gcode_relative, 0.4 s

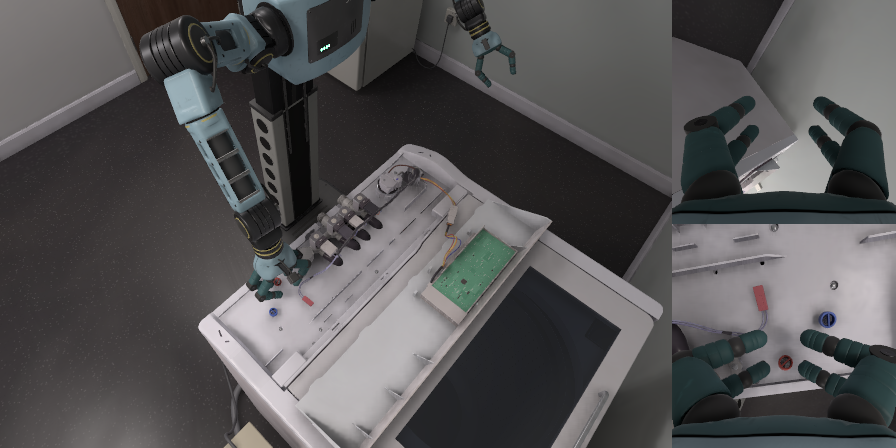R 432 -497 1003, 26 -3 -97, -14 -99 0, 28, tips 19 -22 109, 19 22 109, -19 22 109, -19 -22 109. L 400 439 1016, 76 -7 -65, 55 60 58, 60, tips 19 38 131, 19 -38 131, -19 -38 131, -19 38 131. Camera 776 -726 1902, -35 40 -84, 73 68 2

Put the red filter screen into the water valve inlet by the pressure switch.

T1 G91 G1 X-0.3 Y-6.6 Z-12.0 A1.4 B11.1 C-9.8 S28.0
T2 G91 G1 X0.1 Y0.1 Z-0.1 A0.0 B0.0 C0.0 S60.4
